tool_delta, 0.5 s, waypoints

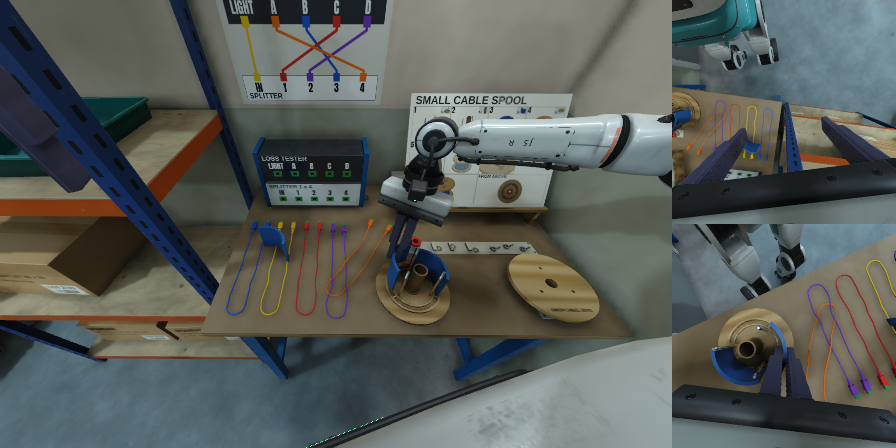R 136 419 310, -12 97 -20, -83 1 56, 7. L -307 114 154, 0 100 0, -96 0 -28, 128. Base. Camera 518, 0 72 70, 100 0 0

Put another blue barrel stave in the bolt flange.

R496493519499501502493 L500500500 B500500500
